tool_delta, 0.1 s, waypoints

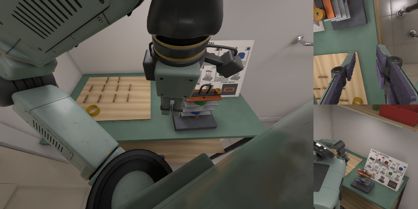R 38 205 166, 7 98 20, -13 21 -97, 33. Base. Head -27 52. Camera 481, 0 79 62, 100 0 0

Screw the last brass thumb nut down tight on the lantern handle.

done
